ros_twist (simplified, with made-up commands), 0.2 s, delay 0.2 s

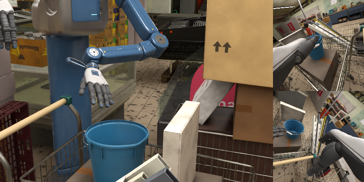R 581 -539 1360, 0 0 -100, 100 0 0, 136, tips 21 -15 175, 30 148 177, 6 149 178, -18 150 173, -40 147 146. L 612 -230 1036, 17 -32 -93, -97 12 -22, 42, tips 79 -147 106, 38 -204 137, 6 -218 144, -25 -206 138, -56 -171 126. Camera 1947 -837 1569, -80 53 -30, 55 84 1

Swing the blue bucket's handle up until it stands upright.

right_twist: {linear: {x: 0.000, y: 0.000, z: 0.000}, angular: {x: 0.00, y: 0.00, z: 0.00}}
right_gripper: {position: 0.136}
right_thumb: {thumb_x: 0.000, thumb_y: 0.000, thumb_z: 0.000}
right_index: {index_x: 0.000, index_y: 0.000, index_z: 0.000}
right_middle: {middle_x: 0.000, middle_y: 0.000, middle_z: 0.000}
right_ring: {ring_x: 0.000, ring_y: 0.000, ring_z: 0.000}
right_little: {little_x: 0.000, little_y: 0.000, little_z: 0.000}
left_twist: {linear: {x: 0.000, y: 0.000, z: 0.000}, angular: {x: 0.00, y: 0.00, z: 0.00}}
left_gripper: {position: 0.042}
left_thumb: {thumb_x: 0.000, thumb_y: 0.000, thumb_z: 0.000}
left_index: {index_x: 0.000, index_y: 0.000, index_z: 0.000}
left_middle: {middle_x: 0.000, middle_y: 0.000, middle_z: 0.000}
left_ring: {ring_x: 0.000, ring_y: 0.000, ring_z: 0.000}
left_little: {little_x: 0.000, little_y: 0.000, little_z: 0.000}
